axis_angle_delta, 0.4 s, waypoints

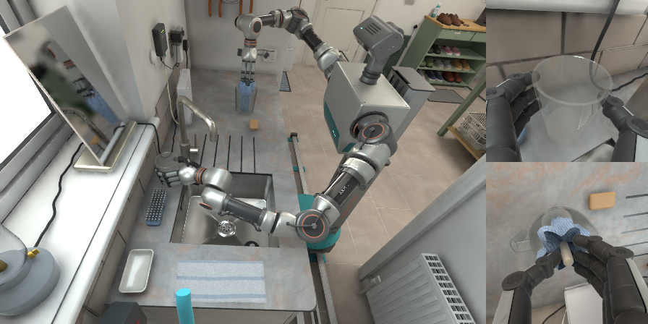R 512 -277 202, 0 16 -99, 3 99 16, 15, tips 0 -17 145, 23 17 147, 0 17 147, -23 17 147. L 805 264 79, 87 -42 -26, -43 -90 0, 78, tips 0 52 145, 23 -44 147, 0 -44 147, -23 -43 147. Base. Camera 558 894 780, -4 -70 -71, -100 -2 7

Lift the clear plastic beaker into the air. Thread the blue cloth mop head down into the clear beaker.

right position: 0.0 0.0 0.0; rotation: -1.00 0.07 0.05 0.7; gripper: 0.8; thumb: 0.0 0.1 0.0; index: 0.0 -0.7 0.0; middle: 0.0 -0.3 0.0; ring: 0.0 -0.7 0.0
left position: 0.0 0.0 0.0; gripper: 6.1; thumb: 0.0 -1.4 0.0; index: 0.0 0.9 0.0; middle: 0.0 0.9 0.0; ring: 0.0 0.8 0.0
